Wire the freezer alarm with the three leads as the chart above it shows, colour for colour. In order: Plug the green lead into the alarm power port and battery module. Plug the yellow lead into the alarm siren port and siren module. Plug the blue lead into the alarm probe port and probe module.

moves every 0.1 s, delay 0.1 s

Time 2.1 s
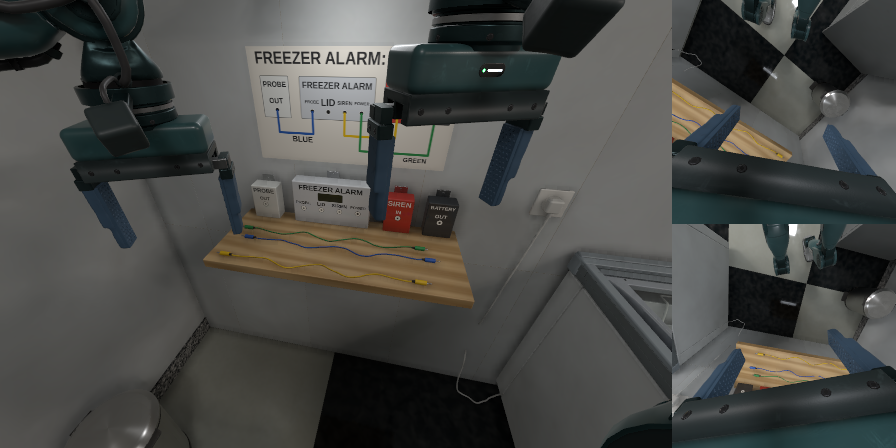C534 R526532307501600499402501478110e597490287 L456545315500600501402500478110e397504271

hold
B503501497
B511505490
B522510480
B533515469
B543519460
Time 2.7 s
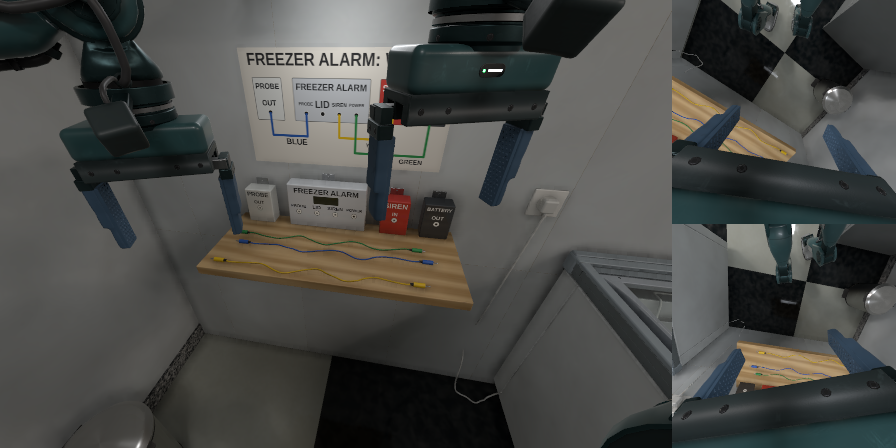C534 R526532307501600500402500478110e596490287 L456545315500600501402500478110e396504272

B550522453
B556524448
B560525445
B562526443
B561525443
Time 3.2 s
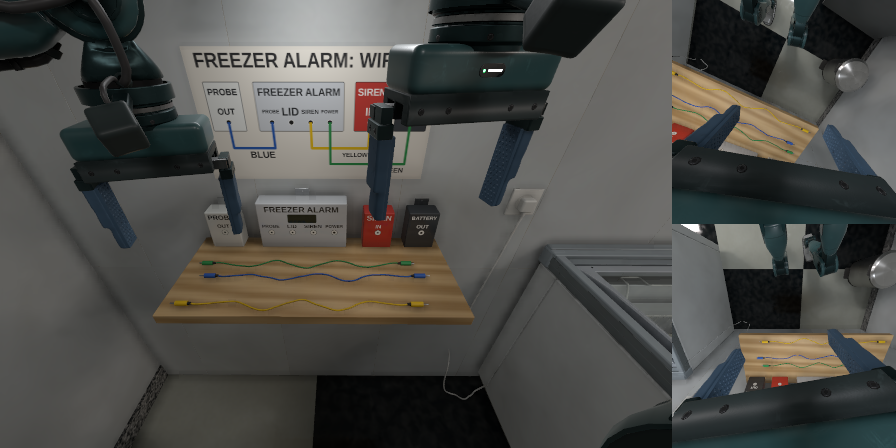C534 R526532307501600499402501478110e598490286 L456545315500600501402500478110e398504266

B558524446
B553522451
B547520456
B538517464
B528513473
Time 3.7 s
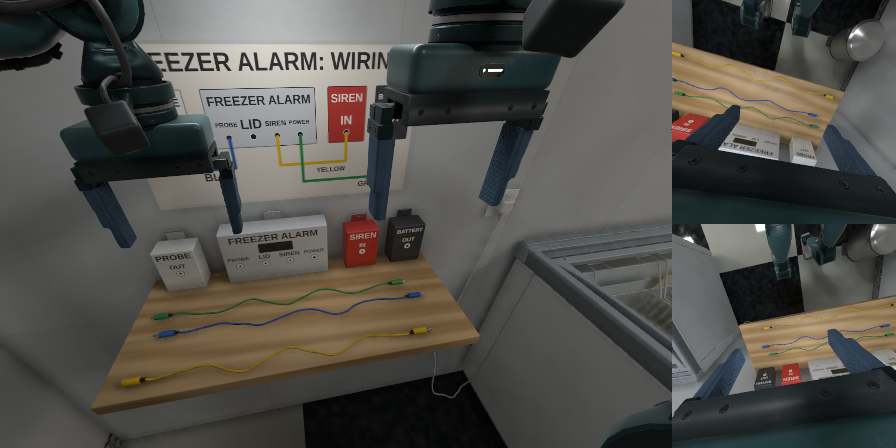C534 R526532307501600499402501478110e597490287 L456545315500600501402500478110e397504271

B517508484
hold
hold
hold
hold
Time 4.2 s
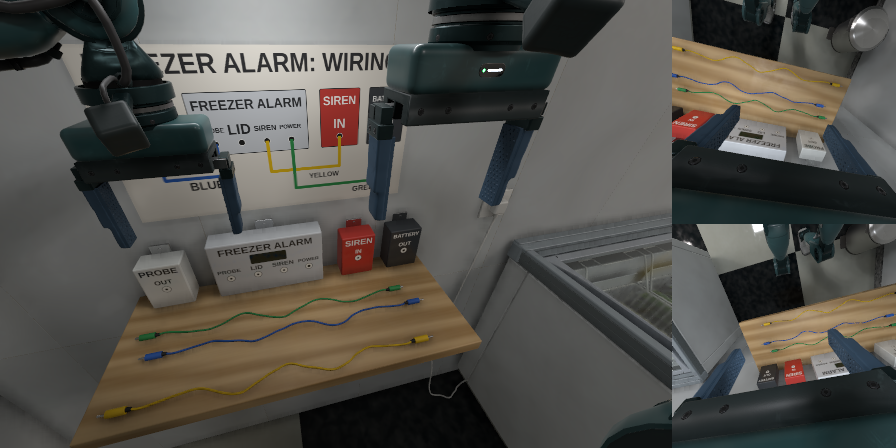C534 R526532307501600499402501478110e596490287 L456545315500600501402500478110e397504271

hold
hold
hold
R501504503501503500460 L497503500501497500460
R502508507502506500460 L493506502502494500460
R503514512503510501460 L488511503502489501460
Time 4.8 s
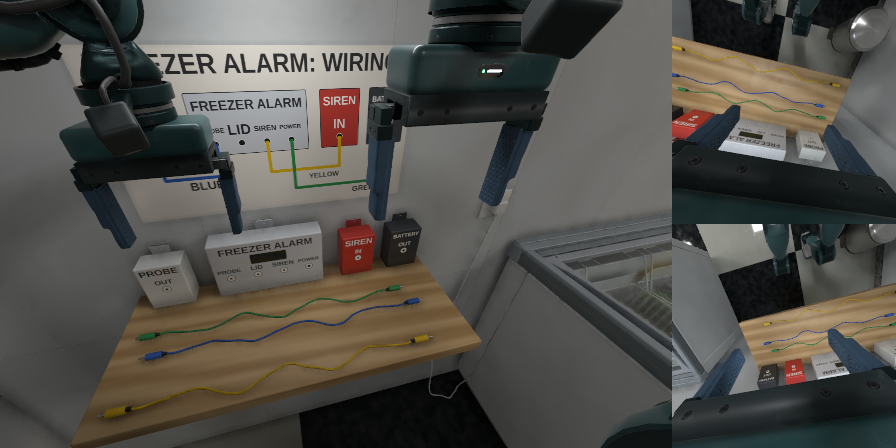C534 R526532307501600500402501479110e597490287 L456545315500600501402500478110e396505271

R504518517504514501460 L484514503503486502460
R504521520504517501460 L482516504504484502460
R504522520504518500460 L481517504504483502460
R504522520505518500460e500501501 L480518504504482502460
R505522520505517499464e499499501 L480517504504482502466
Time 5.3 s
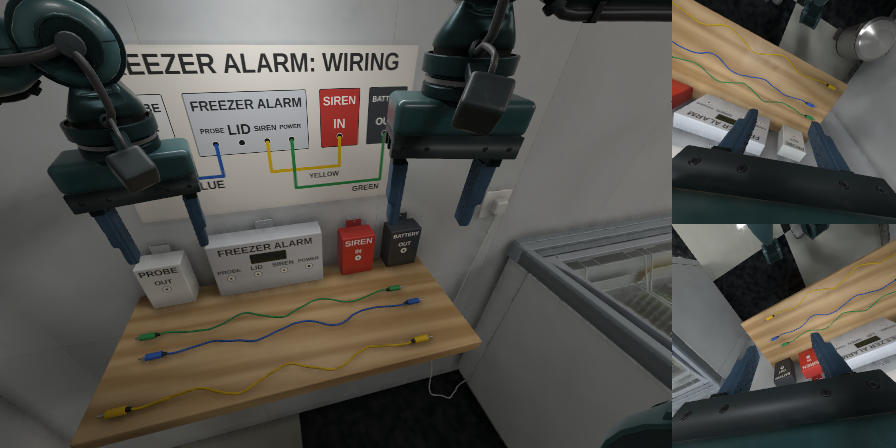C534 R528542316501600506400500506064e599493288 L447553317496600507412500453062e391507267

R505522520505517499500e498503505 L481517503504483503500
R505522520505517499500e499510511 L481517504503483503500
R505522520505518499500e497509512 L480518504503482504500
R505522520505518498500 L480517504503482504500
R504522520505517498500 L481517504503483504500
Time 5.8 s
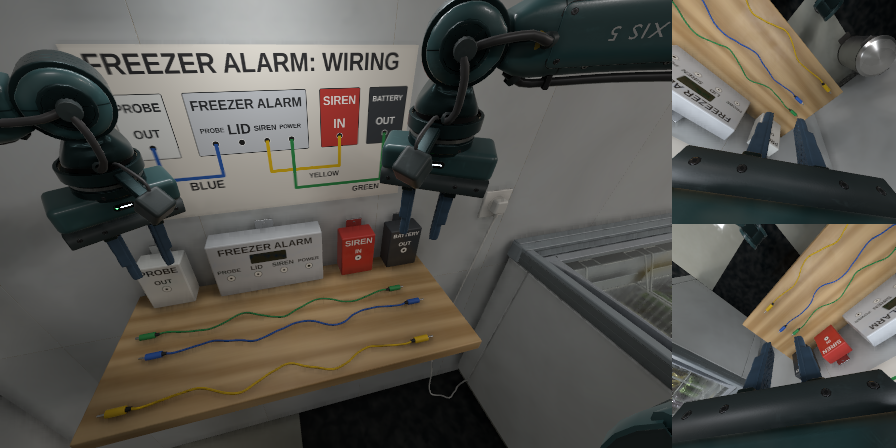C534 R531554326506599514407500537028e598495292 L437562319488599511432500427028e387510264

R504523520504517498500 L481517504503483504500
R505523520504518498500 L480518504502482504500e499501499
R505522520504518497500e490509515 L480517504502482504500e500502500
R504522520504517497500e489511517 L481517504502482504500
R505523520504517497500e489513518 L481517504502482505500
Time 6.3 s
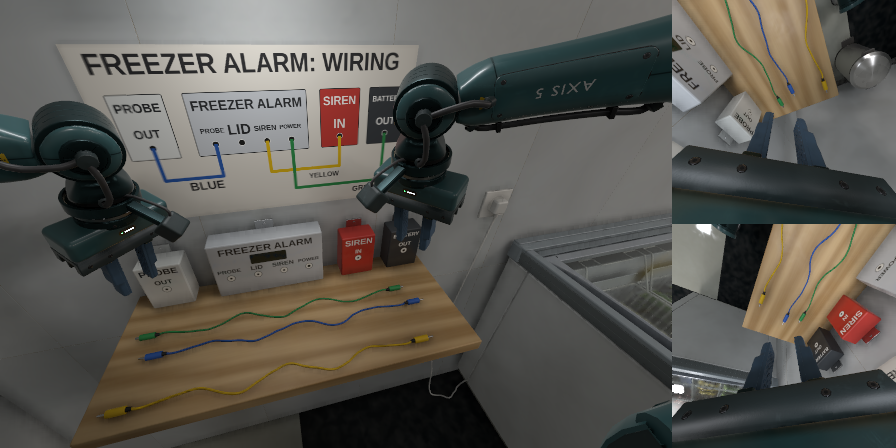C534 R533566337516597518424501565028e592497298 L427571322478597510459500409028e386512264

R505523520504518497500e489514517 L480517504501483505500
R505522519503518496500e486513516 L481517504501483505500
R504522520503517496500e484513516 L481518504501483505500
R504523520503517496500e486517517 L481518504500482505500
R504527521503517496500e484520518 L480520505500482505500
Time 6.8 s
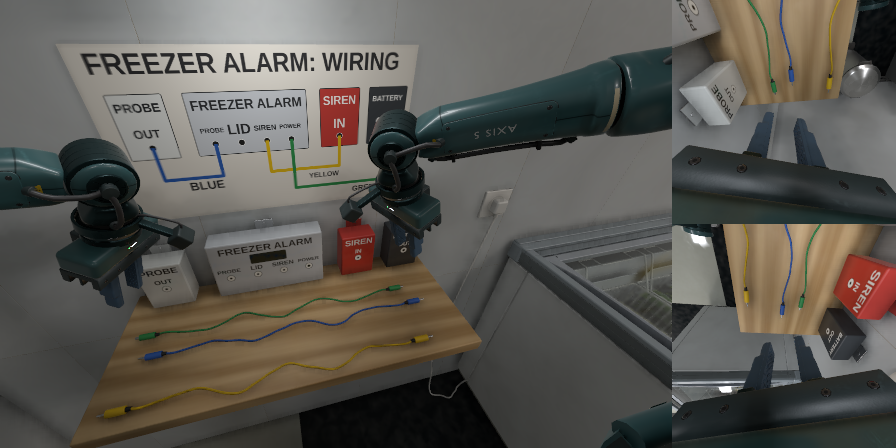C534 R536578347528594517449500586028e585504307 L416581324467594503490500400028e386515266

R504531522502517496500e481521518 L481525506500483504500
R502538521502514497500e483529519 L482534508500485504500
R501544520501511498500e484533518 L484542510500488503500
R499546518501507499500 L489546512500493502500
R498543515501503499500 L493544512500496501500
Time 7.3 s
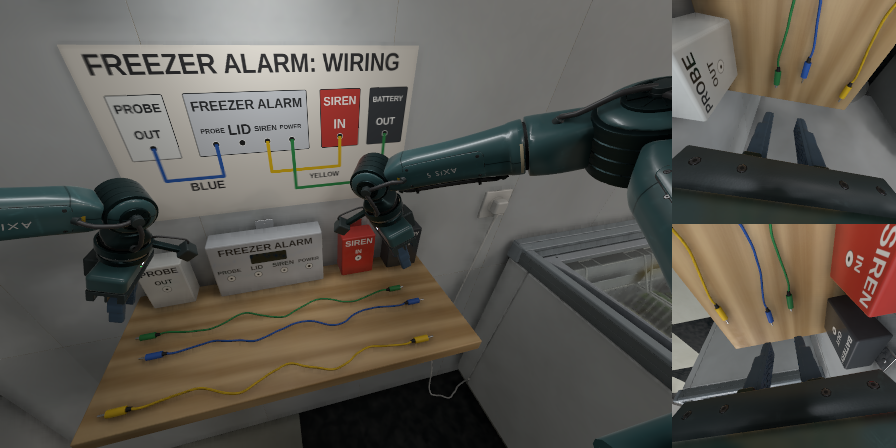C534 R538596358539592510474500597028e577518317 L407597328461592492519500402028e389522273

R498534510 L496534509
R499523507 L498523506
R499511503 L500511503
hold
R500500500500500500500
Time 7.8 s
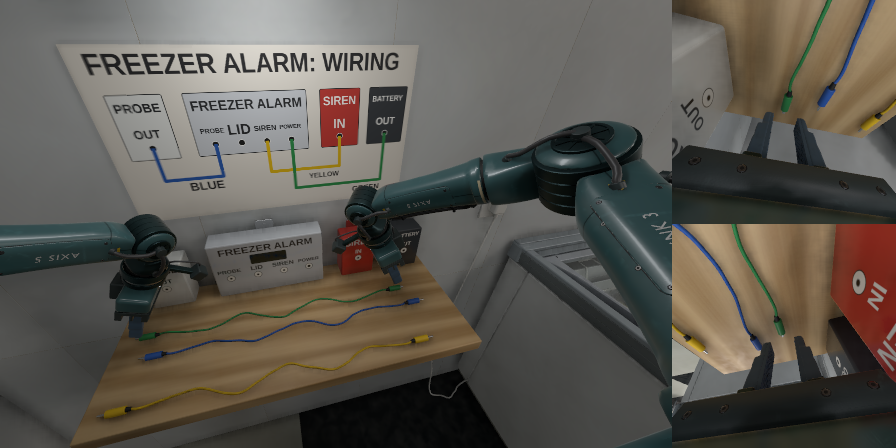C534 R537612363540591509477500597028e571528321 L405612332461592491523500403028e392531278

hold
R500500500
R500501500 L500501500
R501507499 L500506500
R503515499e504512501 L501512500500500501500
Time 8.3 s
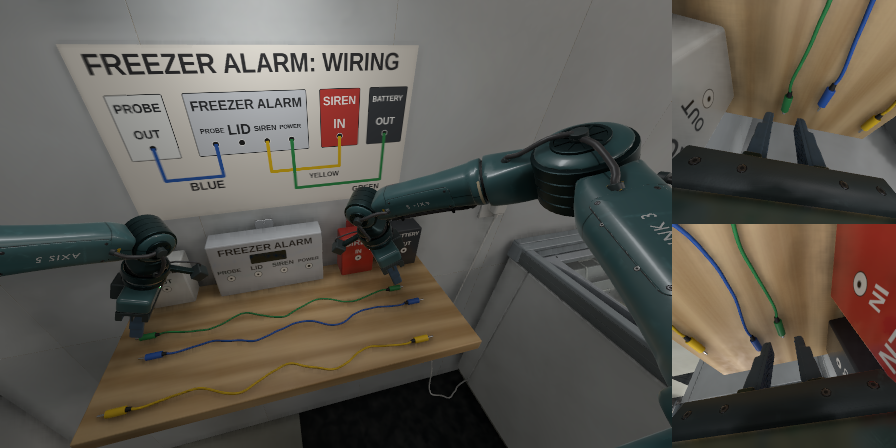C534 R537612363540591509477500597028e571528321 L405613332461592491523500403028e392531278

R504522499e505520502 L502517500
R504524499 L502520500
R502518499 L501516500500499500500
R500511500 L500510500
L500504501
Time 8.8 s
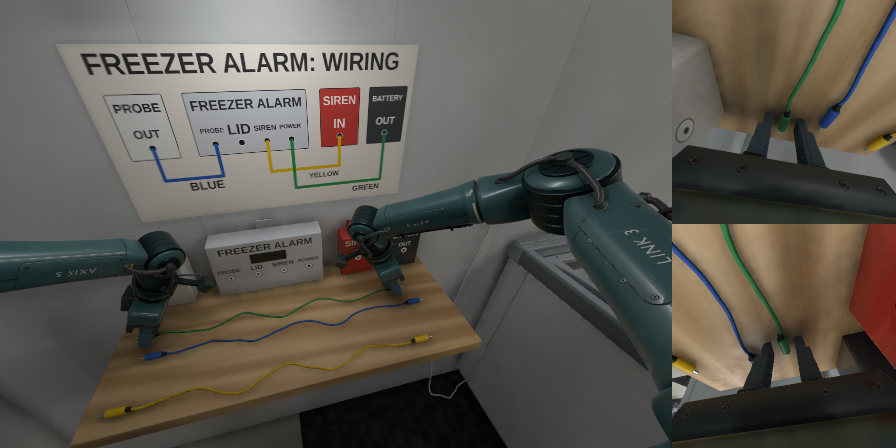C534 R538622362540591509477500597028e572535322 L405621332460591490524500403028e393535280

R500503500
hold
L500503500
R500503500500499500472 L500503500499501500472
hold
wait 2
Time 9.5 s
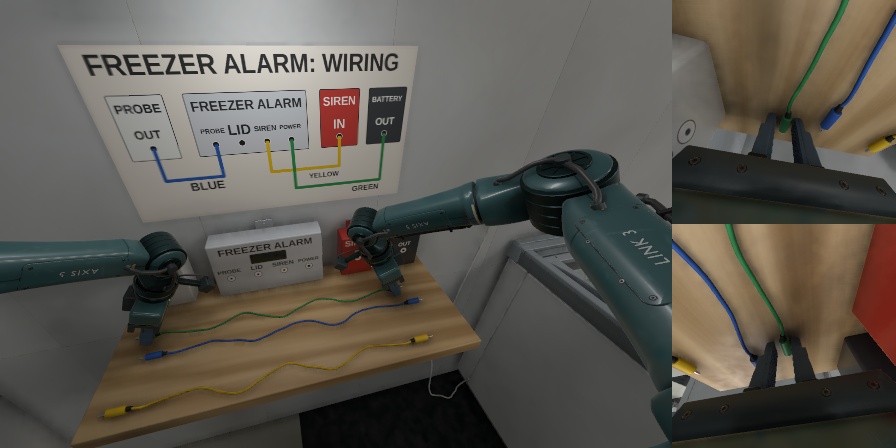C534 R538622362540591510476500597015e571535322 L405621333460591491523501403018e394536281

hold
hold
R501502501 L501502498
R501495501500498500500 L503495499499502499500
R502486501500496500500 L507486500499505499500
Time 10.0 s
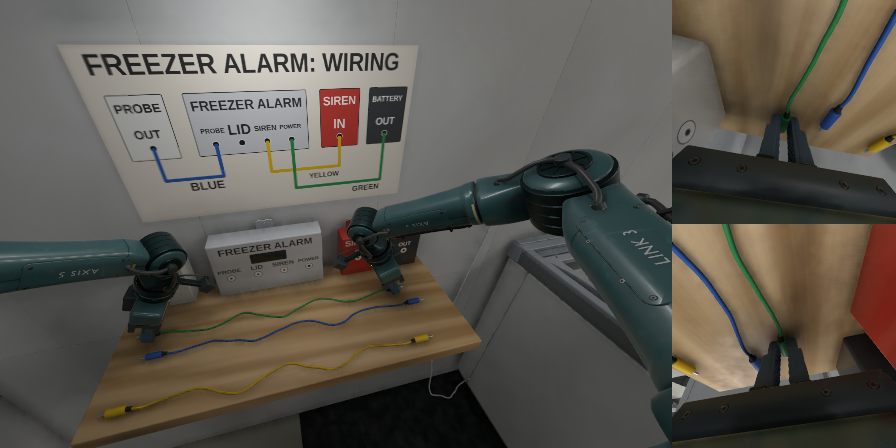C534 R538622363540591510476500597011e571535322 L406621333460591491523501403011e394535281

R502472499500491500500 L513471502501509500500
R503464498500487500500 L518463502501513500500
R503467499500485500500 L521467504501516500500
R503476500500483500500 L524476506502518500500e504482499
R503485500500482500500 L525486506503518500500e505487501
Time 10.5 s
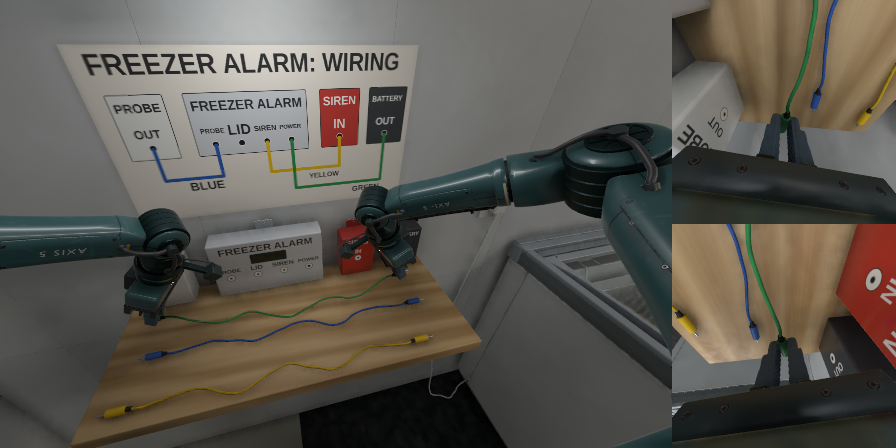C534 R540608362537591518456500590011e578527319 L414606334459591501501502400011e393528279

R504491501500483500500 L524493506504518499500e504491501
R503495501500483500500 L524496506504518499500e503495501
R503496502500482499500 L524496506504518499500
R503497501500482499500 L524496507504518499500
R503496501500483500500 L524496507503519498500
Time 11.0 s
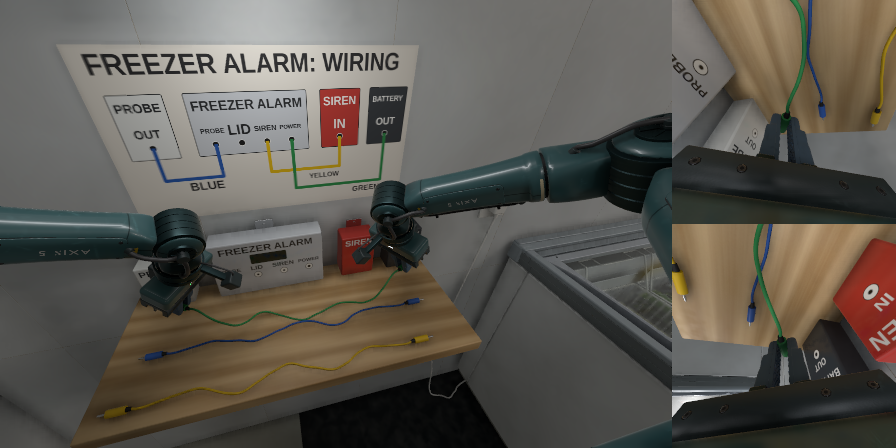C534 R541604363529591529430500571011e586524315 L427602337464591521468509406011e395523279

R503496501500483500500 L525496507503519498500
R503496501500483500500 L525496506503518498500
R503496501500482500500 L524497506504518498500
R503496501500482500500 L525497506503518497500
R503497501500483500500e518507491 L526497507503518497500
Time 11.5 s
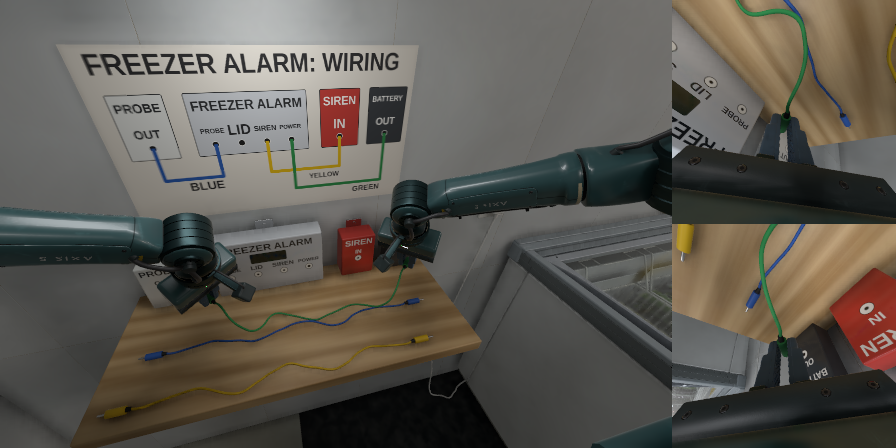C534 R543602363518591536411500545011e593523311 L440600340476590537439515422011e396522280

R504498502500483500500 L529497508503519497500
R504499502500483500500 L535499510502519497500
R504499503501482500500 L542500513502518497500e517502513
R505501504500482500500 L548502515502518497500e524503517
R506503505500482500500 L551504516501518498500
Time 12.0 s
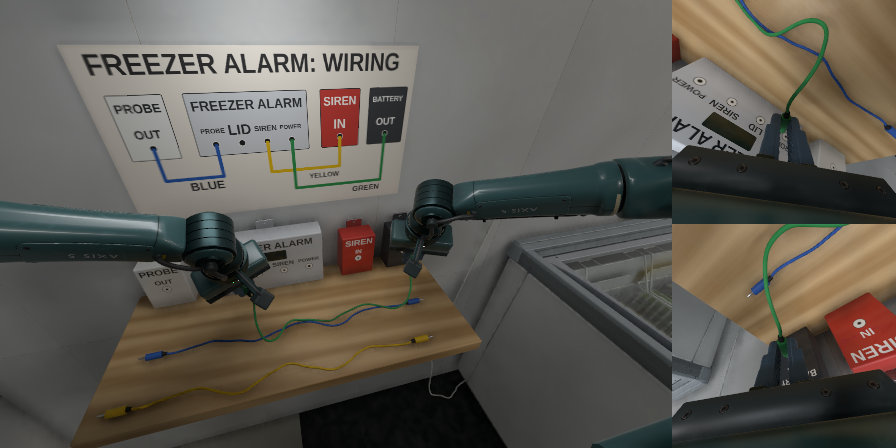C534 R545601364506591541401500514011e602526306 L459600345495589545417522448011e401523284

R506503506500483500500 L553505516501518498500
R506506506500483500500 L552505518501517498500
R506511511500484500500 L546510520501514498500
R504517515500486500500 L538515523501511498500
R501518515500491500500 L525516521
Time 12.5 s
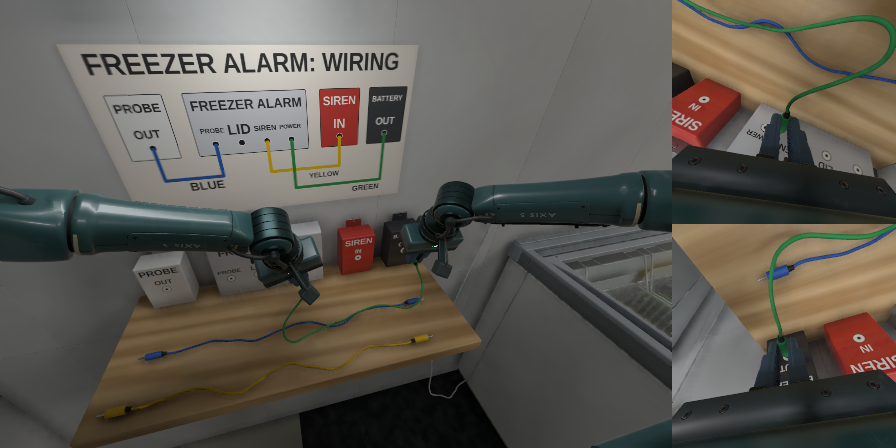C534 R548605369493591540401500483011e607529303 L485603355511589545407524474011e416529293

R499515513501496500500 L514514516500502499500
R499508507 L505507508
hold
L499500500501500500500
hold
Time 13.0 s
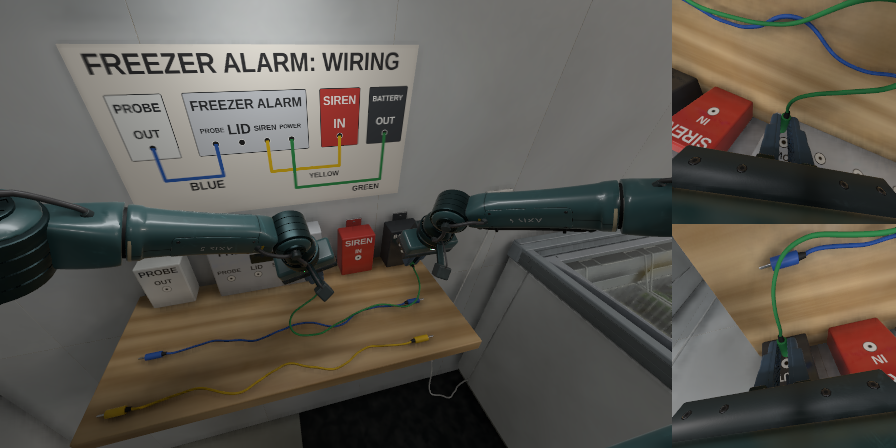C534 R548610373491591540403500477011e605532305 L491608360513588545406526478011e424535296

hold
L500500500
R501500501 L499500501
R501500503 L498500503
R500500505 L497500504
R499500505499499500500 L497500504
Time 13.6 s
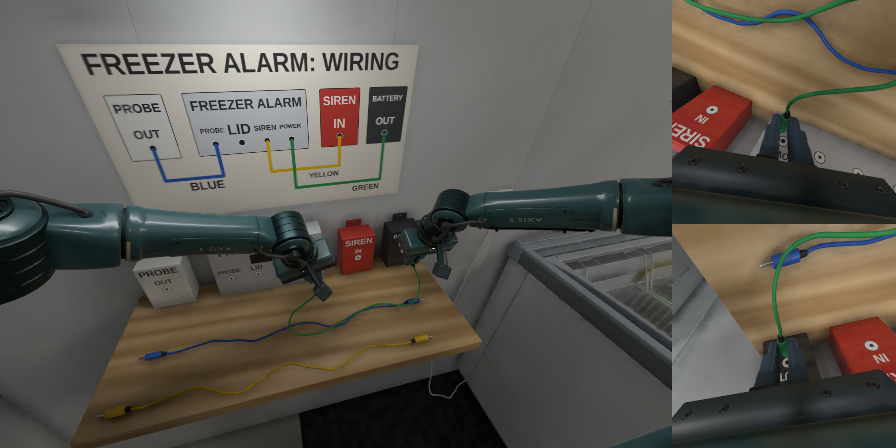C534 R548610374491591540403500478011e605532305 L490608361513588545406526478011e424535296

R500500505 L496500504
R501500505500500500500 L496500504
R500500505 L496500504
R500500505 L497500504
R500500504 L497501504
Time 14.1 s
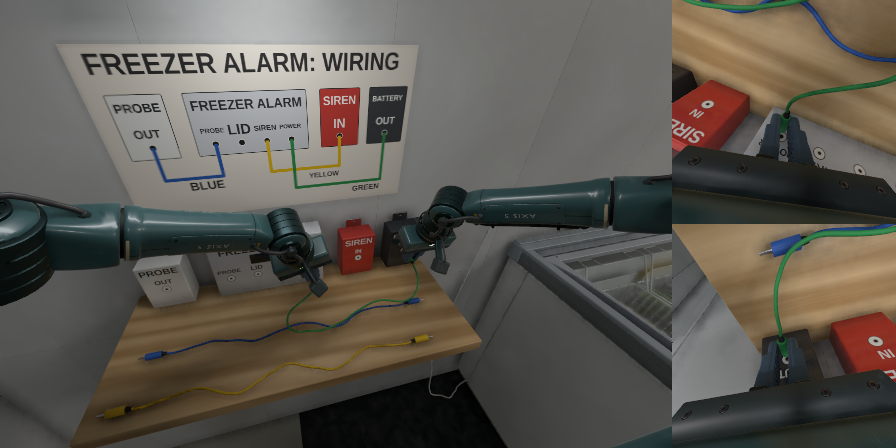C534 R548610376491591540403500477011e604532306 L488608363513588545406525478011e423535296

R499500504 L497501504
R499500505 L497500504
R499500505 L498500505
R499500504 L499500505
R499500504 L498500506
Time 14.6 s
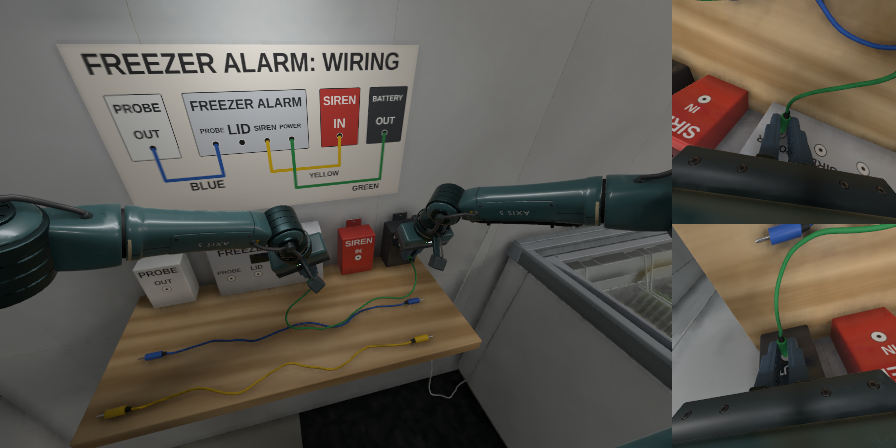C534 R548610378491591539403500477011e602532307 L487608365514588545406526478011e423536296

R499500506 L498500507
R498499507 L498500507
R498499508 L497500509
R497498509 L497500510501500501500
R497498510 L496500511
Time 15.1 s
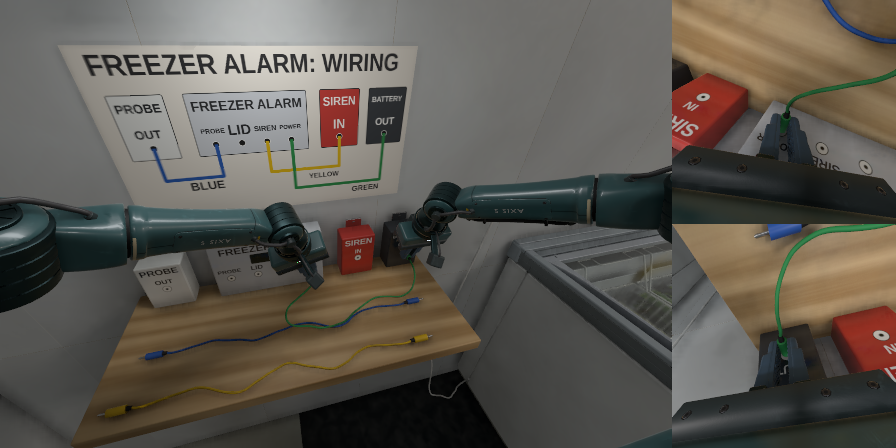C534 R547611380491592538403500477011e601532309 L486608367514589544406525478011e424537297

R497498511 L496500513
R497498511 L496500512
R497498508
hold
hold
R499499504e501497499 L498500506
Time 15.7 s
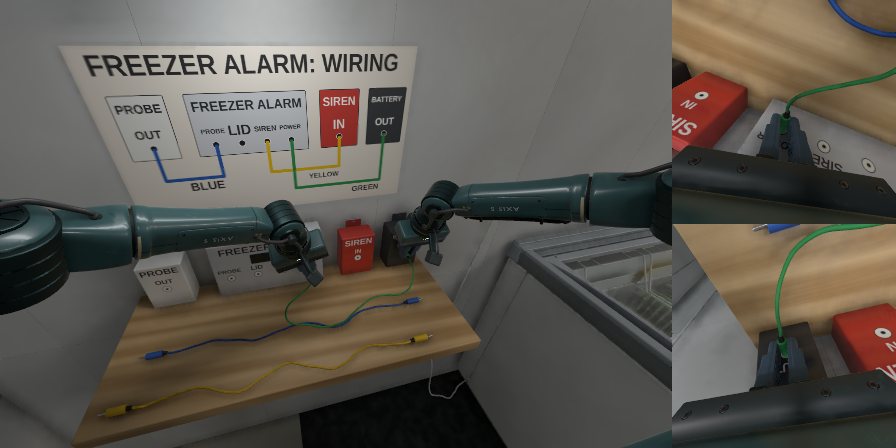C534 R547611382491592538403500477011e599533310 L486608368513589543406525478011e425538298

R500499501e502495498 L499500501
R500499500e502496498 L499500500
R500499499e502501499 L500500499
Re502502499
L500500499500500500500
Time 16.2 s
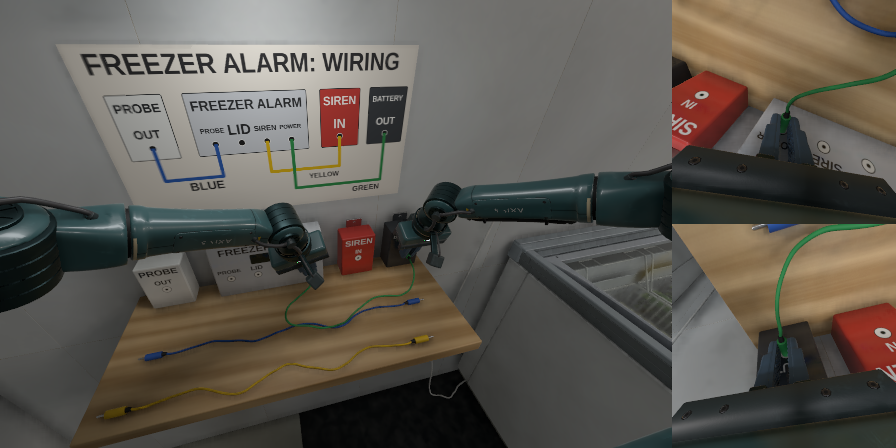C534 R547611380491591539403500477011e600532308 L486609367513588545406525478011e424537297

hold
hold
R500499499500500500517 L500500499500500500517
hold
hold
hold
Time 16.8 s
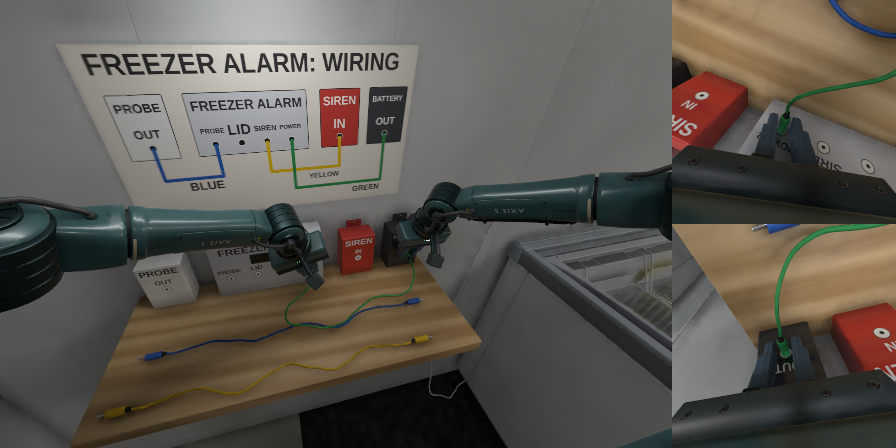C534 R547610380491591540403500477025e601532309 L486609367513588545406525478021e424537297

hold
hold
R501497498 L500496498
R502490494 L501489494
R503481487500502500500 L499481486500498500500
R503474478500506500500 L495474477499495501500
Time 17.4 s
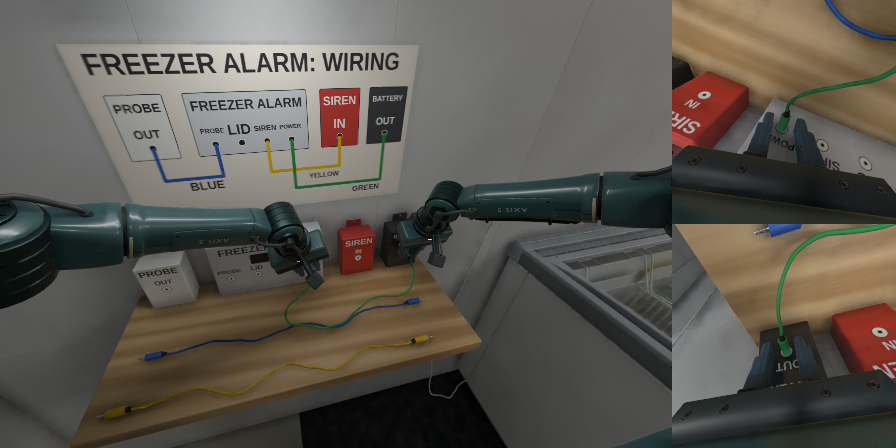C534 R548609379491591540403500477028e602531307 L487607366513588545406525478028e423535296

R503477475500510500500 L487476472499490502500e486472491
R501487477500514500500 L478487472499485502500e487476491
R500497481499517500500 L472497474499483503500
R499500482499518500500 L469501475498482503500
R498501482500518500500 L470501475498482503500
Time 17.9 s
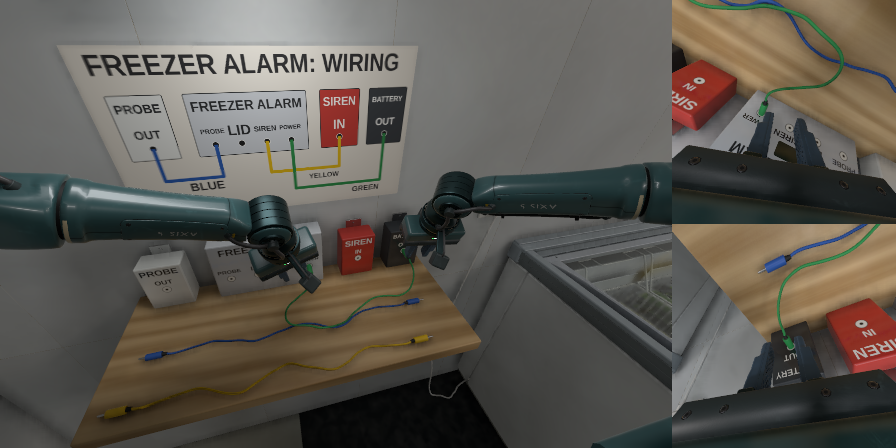C534 R549600369497591541400500494028e607527303 L480598354503589546410523462028e416524292

R498501482500518500500e495494503 L470500475498482503500
R499501482499518500500 L470500475498482503500
R499500482499518500500 L470500475498481502500
R499500482500518500500 L470500474497482502500
R499501482500518500500 L470500474497482502500
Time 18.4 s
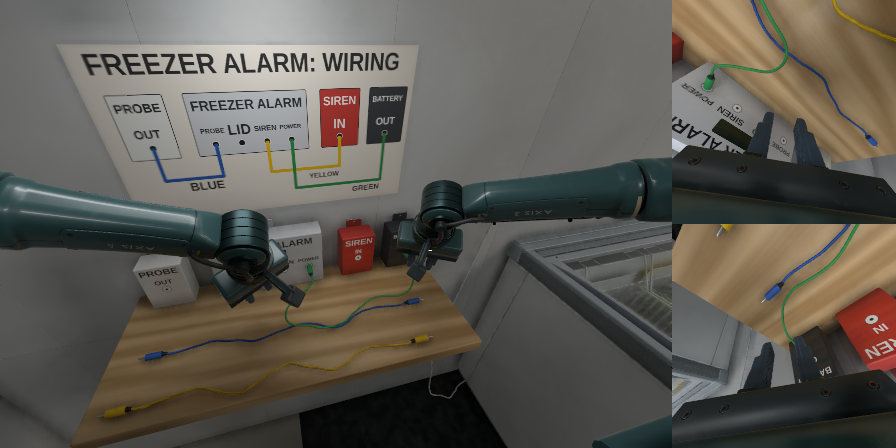C534 R548600359512591539405500530028e604525304 L462598340483590541429517432028e409520287

R498502482500518500500 L470502475497482502500
R499504482499518500500 L470504475497482502500
R499507482499518500500 L470507475497482502500
R499510482500518500500 L470509474497482502500e488500491
R498511481500518500500 L470511474497482502500
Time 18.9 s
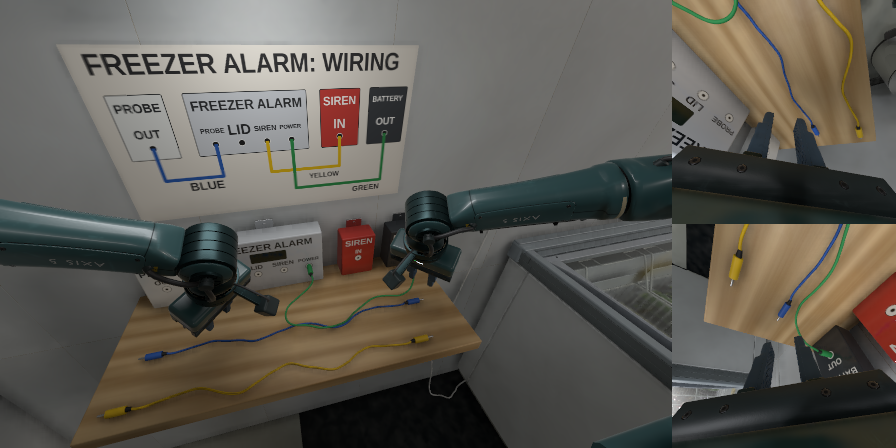C534 R547601349524591532420500560028e600525307 L446599326469591528454512412028e401519282

R499511481500518500500e488502508 L471511475497482501500
R499511482500518500500e490501507 L471511474496481501500
R499511482499518500500 L471511475497481501500
R498511481499518500500 L471511475497482501500
R498511482500518500500 L470511474497482500500
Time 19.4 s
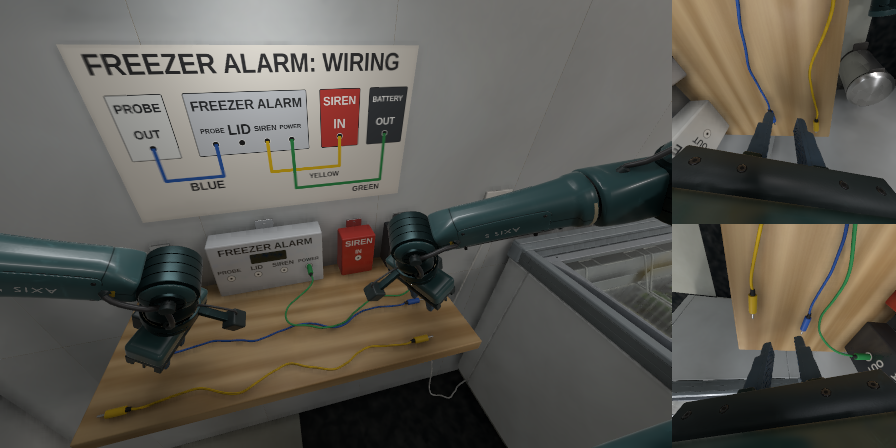C534 R547607340533591524441500581028e595526311 L432605314461591513483506402028e393521276

R498511482500518500500 L471511474497483500500e476516479
R499510483500517500500 L473510476497483500500e479518480
R499508485500514500500 L477508480497486500500
R499506489500511501500 L483506485498490500500
R500504493500506501500 L490504491499494500500
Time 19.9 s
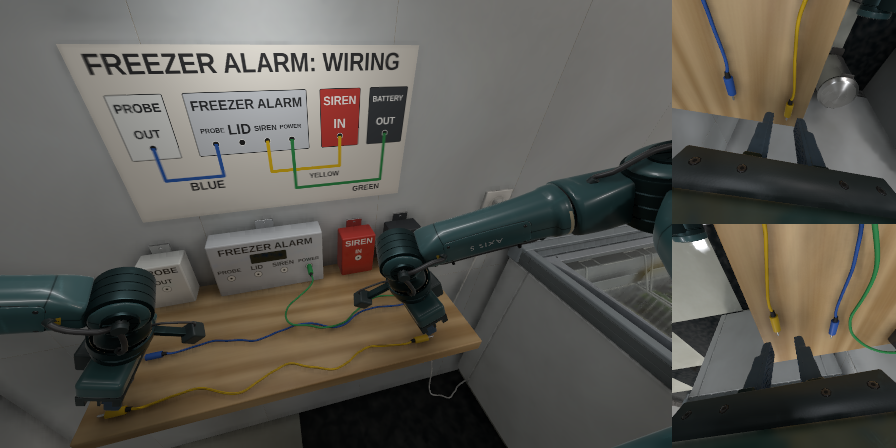C534 R546612330539591512471500596028e591530314 L415611300460591494517501401028e382527266

R500502498500502500500 L496502497499497500500
hold
hold
hold
R500507500 L500505501e498508500
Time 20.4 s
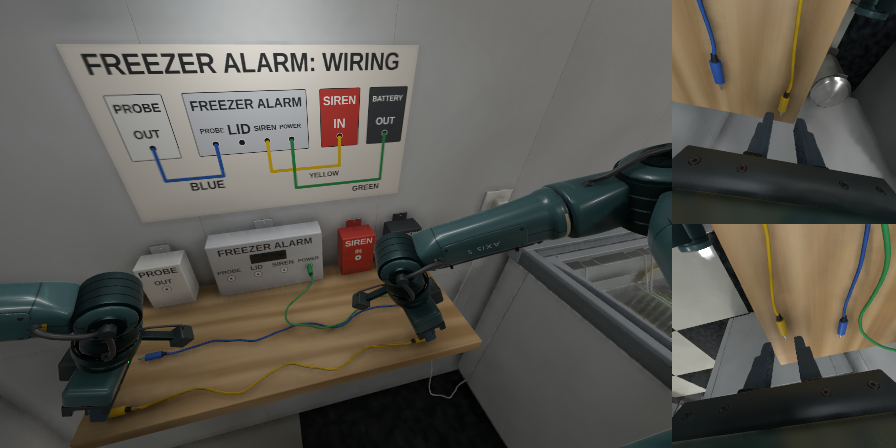C534 R546613328540591510477500597028e591531314 L413612298461591490523500403028e380528264

R499514501 L499512502e498516501
R499519501499501500500 L498519502e498517502
R499519501 L499521502e503513506
R499515500 L500516501501500500500
R500510500 L500510500
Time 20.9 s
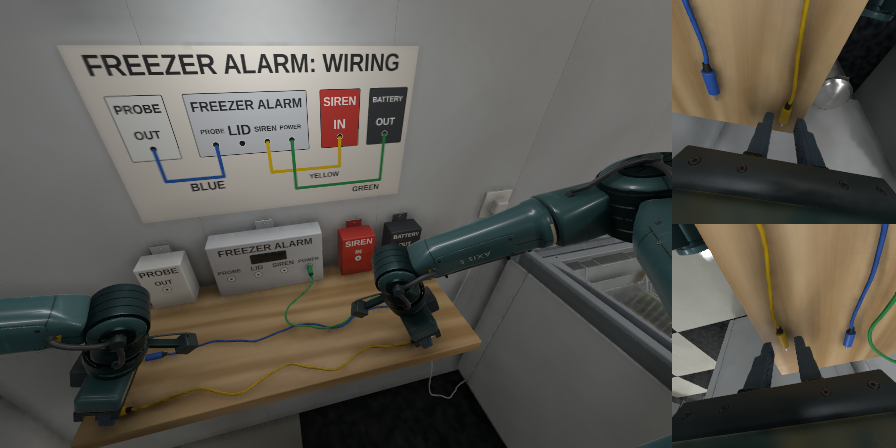C534 R545620329540591508478501597028e589534316 L412619299460591490523500403028e380534265

R500504500 L500504500
hold
hold
R500503500500500500472 L500501500499500500472
hold
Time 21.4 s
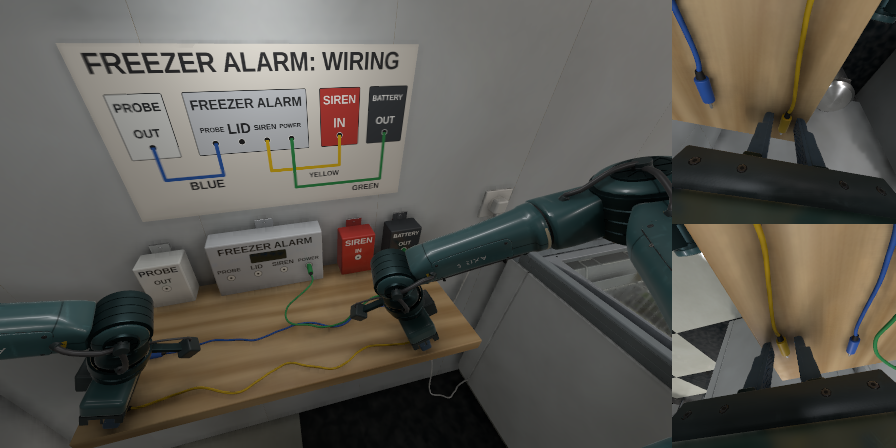C534 R545622329540591509478501597028e588535316 L412621299460591491523501403028e380535266

hold
L501501499500500500500
hold
hold
R500498501500498501500 L501497500499501500500
